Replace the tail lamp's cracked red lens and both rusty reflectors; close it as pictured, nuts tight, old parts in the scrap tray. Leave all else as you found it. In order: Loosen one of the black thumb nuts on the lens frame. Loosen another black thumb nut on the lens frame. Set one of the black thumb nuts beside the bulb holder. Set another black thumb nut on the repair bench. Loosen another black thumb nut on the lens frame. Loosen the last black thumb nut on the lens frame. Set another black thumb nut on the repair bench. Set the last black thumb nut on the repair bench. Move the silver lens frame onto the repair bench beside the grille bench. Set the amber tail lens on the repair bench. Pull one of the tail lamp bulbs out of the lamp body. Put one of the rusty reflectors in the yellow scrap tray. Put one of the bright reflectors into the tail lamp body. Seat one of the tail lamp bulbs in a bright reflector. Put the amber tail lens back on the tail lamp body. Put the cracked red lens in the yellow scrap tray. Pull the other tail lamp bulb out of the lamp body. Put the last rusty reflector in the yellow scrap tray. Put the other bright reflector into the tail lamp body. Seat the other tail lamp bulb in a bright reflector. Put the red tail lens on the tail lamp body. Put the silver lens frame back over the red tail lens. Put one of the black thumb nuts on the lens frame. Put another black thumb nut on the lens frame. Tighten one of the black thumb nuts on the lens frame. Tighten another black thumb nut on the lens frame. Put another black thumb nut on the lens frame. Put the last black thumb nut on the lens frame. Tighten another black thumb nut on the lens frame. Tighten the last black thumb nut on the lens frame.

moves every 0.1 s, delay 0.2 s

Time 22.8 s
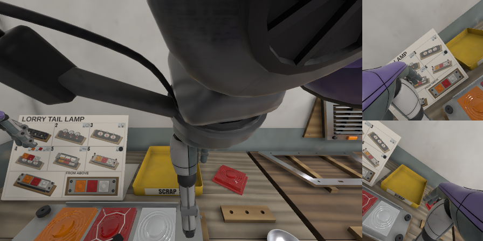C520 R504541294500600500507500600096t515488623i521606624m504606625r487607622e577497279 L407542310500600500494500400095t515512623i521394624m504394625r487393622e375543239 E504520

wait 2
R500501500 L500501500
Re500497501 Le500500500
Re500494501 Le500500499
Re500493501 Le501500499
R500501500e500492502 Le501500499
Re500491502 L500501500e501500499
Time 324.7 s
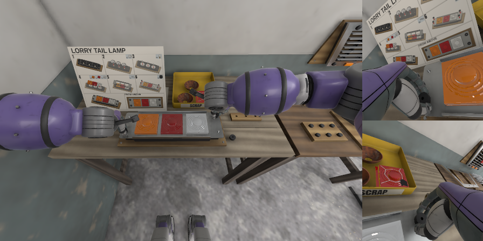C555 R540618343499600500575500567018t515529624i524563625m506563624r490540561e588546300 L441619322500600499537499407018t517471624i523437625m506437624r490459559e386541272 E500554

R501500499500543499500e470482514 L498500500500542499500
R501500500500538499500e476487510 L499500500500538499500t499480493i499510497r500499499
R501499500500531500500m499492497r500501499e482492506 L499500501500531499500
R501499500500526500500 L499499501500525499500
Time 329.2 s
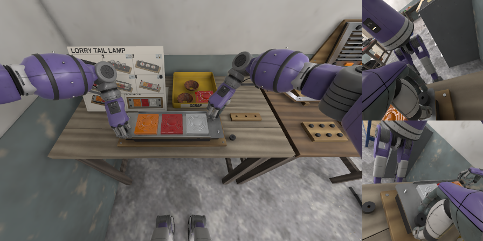C555 R540619343499600500430499428033t515523624i523570625m506571625r490540565e585548301 L441619322499600500451500587031t515476624i524431625m506430625r490459562e400540289 E500554

R500499501501442498500 L500499499501444500500
R501500501501444498500 L500499499501446500500e474493459
R501500501501450498500 L500500499501451499500
R501500501501455498500 L501500500501456500500
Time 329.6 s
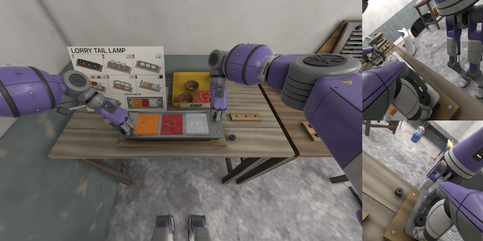C555 R540618343498600500511500401033t515523624i523571625m506571625r490540566e567547308 L441619322499600499402499519031t515477624i524430625m506429625r490460566e386539273 E500554

R501500501501463499500 L501499500501464500500
R501500501500469499500 L501499499501470499500
R501500501500470499500 L501500499501471499500
R500500500500471500500 L501500499500472500500
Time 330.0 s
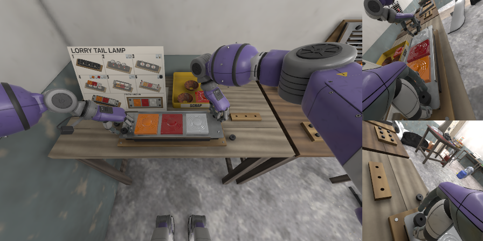C555 R540618343500600500570500429033t515523624i523571625m506571625r490540566e565543310 L440619322499600499411499455031t515477624i524430625m506429625r490460566e380537261 E500554

R500500500500471500500 L501500500500471500500
R500500500500471500500e507487499 L501499501500471500500
R500500500500471500500 L500500500500470500500
R500499500500467500500 L499500500501466500500
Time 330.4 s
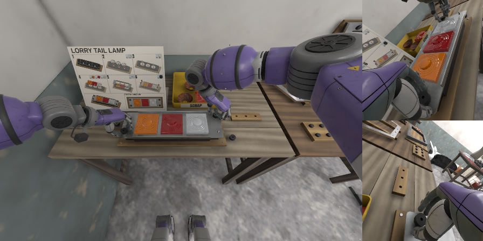C555 R540618343500600500594500467033t515523624i523571625m506571625r490540566e567539309 L441619322500600499438499422031t515477624i524430625m506429625r490460566e378537257 E500554

R500500500500458500500e519491495 L500500501501458500500
R500500500500451500500 L501499501500452500500
R501500501501448500500 L501500501500447500500
R501500500500444501500 L500500501500444501500
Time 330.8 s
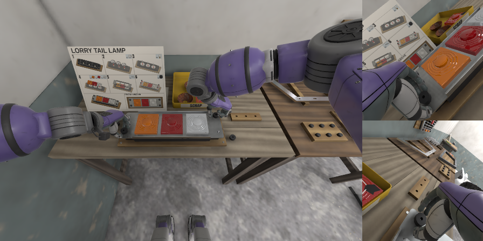C555 R540618343500600499598500521033t515523624i523571625m506571625r490540566e573534308 L441619322500600499486499401031t515477624i524430625m506429625r490460566e380541258 E500554

R500501499499443501500e543493478 L500500500500443501500
R500500499500441501500e549504471 L501501500499441501500
R500500500500441501500e552513464 L501501500499441501500
R501500500500442501500e545512464 L501501499498442501500e534518530
